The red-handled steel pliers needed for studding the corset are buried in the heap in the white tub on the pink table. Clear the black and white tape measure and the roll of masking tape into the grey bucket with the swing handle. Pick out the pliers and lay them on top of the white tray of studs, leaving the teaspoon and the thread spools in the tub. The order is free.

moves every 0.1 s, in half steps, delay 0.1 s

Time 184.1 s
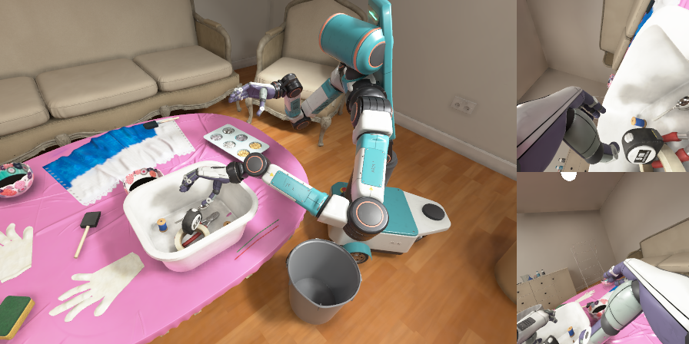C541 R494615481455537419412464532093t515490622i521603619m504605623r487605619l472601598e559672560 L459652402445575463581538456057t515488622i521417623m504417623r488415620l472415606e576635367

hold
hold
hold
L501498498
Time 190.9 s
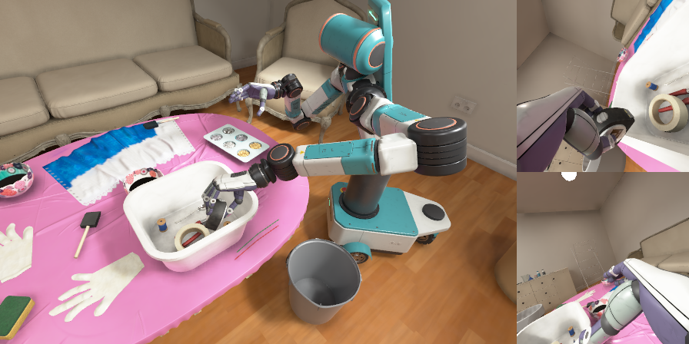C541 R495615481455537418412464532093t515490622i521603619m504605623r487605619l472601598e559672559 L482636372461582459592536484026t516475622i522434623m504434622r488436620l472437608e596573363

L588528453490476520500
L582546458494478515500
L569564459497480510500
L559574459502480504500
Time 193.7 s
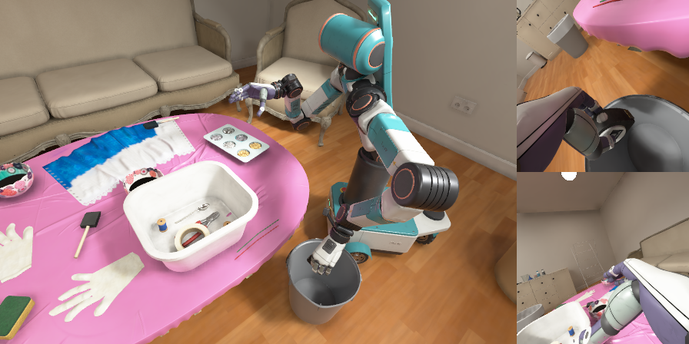C541 R495616481455537419412464532093t515490622i521603619m504605623r487605619l472601598e560672559 L565721385510599509574487566026t515475622i522434623m504434622r488435620l472437608e590601359

L500520503
L501504498
hold
hold
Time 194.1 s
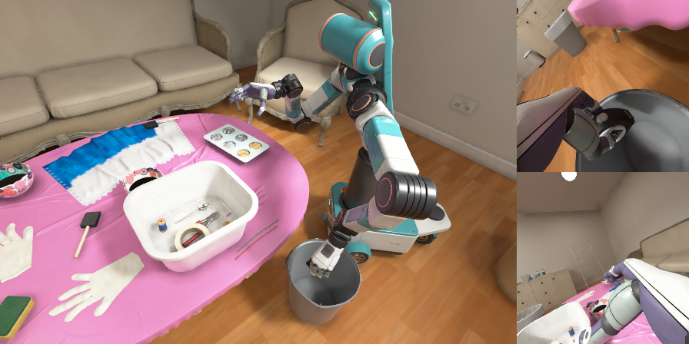C541 R495616481455537419412464532093t515490622i521603619m504605623r487605619l472601598e559672559 L565725386510599509574487566026t515475622i522434623m504434622r488435620l472437608e587604359

hold
Lt502467486
L496498502
hold
hold
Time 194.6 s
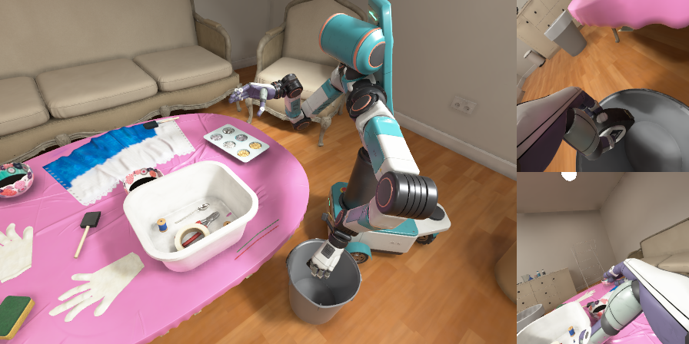C541 R495616481455537419412464532093t515490622i521603619m504605623r487605619l472601598e559672559 L565725386510599509574487566026t515475622i522434623m504434622r488435620l472437608e587604359

L500500500
L500516500
L499534502
L498552503
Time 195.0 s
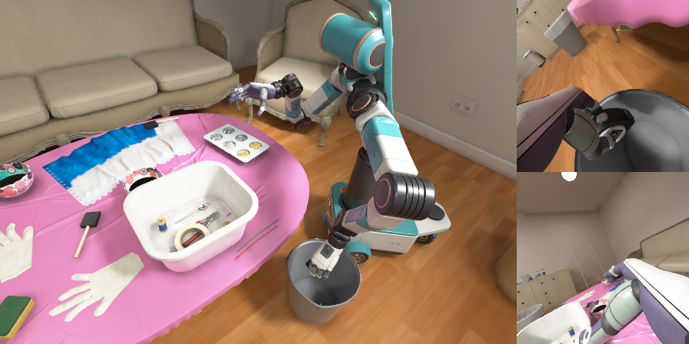C541 R495616481455537419412464532093t515490622i521603619m504605623r487605619l472601598e559672559 L565728386510599509574487566026t515475622i522434623m504434622r488435620l472437608e584608359

L496564502
L496576502e464572519
L496586502e471580523
L499592504e477584528
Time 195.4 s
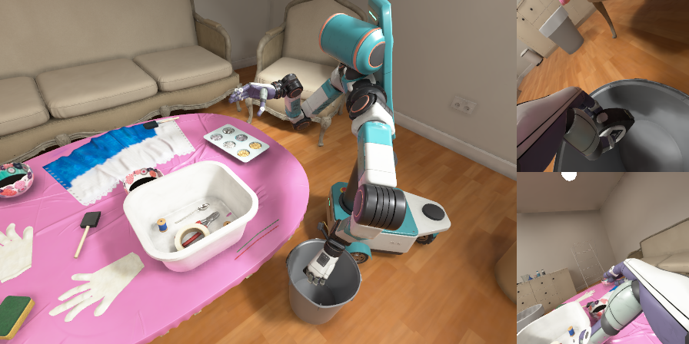C541 R495616481455537419412464532093t515490622i521603619m504605623r487605619l472601598e559672559 L564744387510599509574486566026t515475622i522434623m504434622r488435620l472437608e575624363

L495594504e484584533
L499592502e497580535
L497588500e507576535
L500580500e515570533
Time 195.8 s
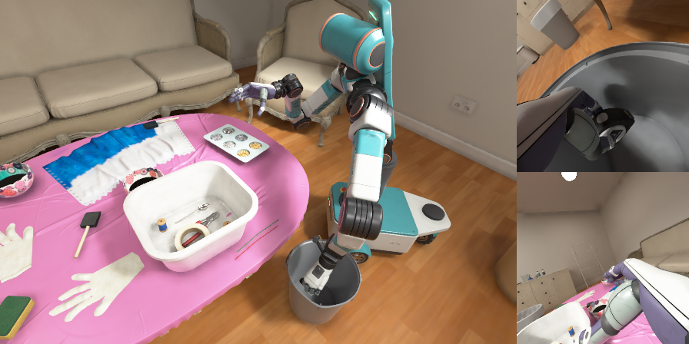C541 R495616481455537419412464532093t515490622i521603619m504605623r487605619l472601598e559672559 L563763387510599509574486566026t515475622i522434623m504434622r488435620l472437608e573638369

L500572500e523562534
L501560498e524554532
L501552498e521548530
L500544500e520540527
